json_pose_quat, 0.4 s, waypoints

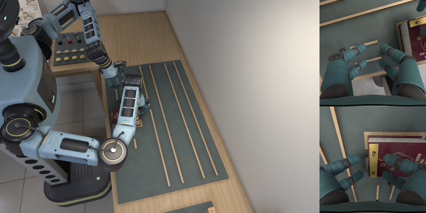R 441 -48 865, 1 0 -100, -100 -1 -1, 37, tips 19 -27 114, 19 26 114, -19 26 114, -19 -26 114. L 389 109 914, 36 -10 -93, -27 -96 0, 25, tips 19 21 131, 19 -21 131, -19 -21 131, -19 21 131. Base. Camera 384 -607 1711, 17 55 -82, 97 -23 5
{"right": {"position": [0.441, -0.048, 0.865], "rotation": [0.002, -0.710, 0.704, -0.003], "gripper": 0.037, "thumb": [0.019, -0.027, 0.114], "index": [0.019, 0.026, 0.114], "middle": [-0.019, 0.026, 0.114], "ring": [-0.019, -0.026, 0.114]}, "left": {"position": [0.389, 0.109, 0.914], "rotation": [0.026, 0.973, -0.132, 0.188], "gripper": 0.025, "thumb": [0.019, 0.021, 0.131], "index": [0.019, -0.021, 0.131], "middle": [-0.019, -0.021, 0.131], "ring": [-0.019, 0.021, 0.131]}, "base": [0.000, 0.000, 0.000]}

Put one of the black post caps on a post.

{"right": {"position": [0.458, -0.107, 0.920], "rotation": [0.002, -0.794, 0.608, -0.002], "gripper": 0.092, "thumb": [0.019, -0.055, 0.131], "index": [0.019, 0.054, 0.131], "middle": [-0.019, 0.055, 0.131], "ring": [-0.019, -0.055, 0.131]}, "left": {"position": [0.389, 0.079, 0.915], "rotation": [0.025, 0.973, -0.133, 0.188], "index": [0.019, -0.020, 0.131]}}
